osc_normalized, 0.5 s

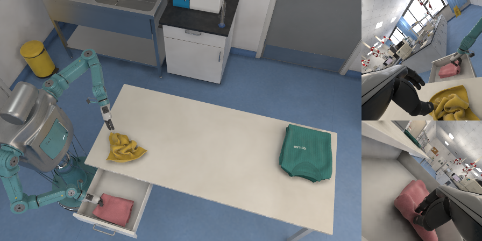R 441 -210 743, 19 0 -98, 98 1 19, 5, tips 14 32 124, 21 51 125, 2 54 126. L 415 186 1083, 11 -13 -99, -64 75 -17, 45, tips 15 -17 124, 21 -77 125, 4 -77 125. Base. Camera 1165 -572 2678, -18 49 -85, 95 30 -3

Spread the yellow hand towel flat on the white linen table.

[-0.024, 0.001, -0.015, 0.010, 0.022, 0.000, 0.05, -0.008, -0.119, 0.017, 0.003, 0.121, 0.000, 0.006, 0.086, -0.005, 0.000, 0.000, 0.000, 0.000, 0.000, 0.000, 0.06, 0.000, 0.000, 0.000, 0.000, 0.000, 0.000, 0.000, 0.000, 0.000, 0.000, 0.000, 0.000]
